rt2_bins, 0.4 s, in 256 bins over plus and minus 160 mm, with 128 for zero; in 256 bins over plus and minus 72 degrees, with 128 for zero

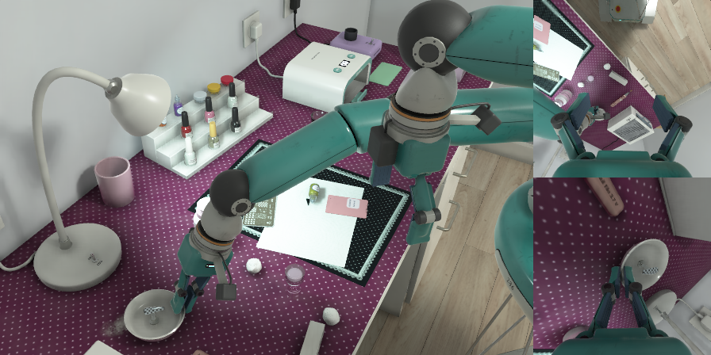R 772 -176 37, 43 7 -90, 89 15 43, 5. L 496 -35 315, 0 0 -100, 0 100 0, 96. Camera 780 390 777, -20 -74 -65, -97 25 1

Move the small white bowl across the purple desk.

0 104 122 174 128 128 143 254 128 128 128 128 128 128 0
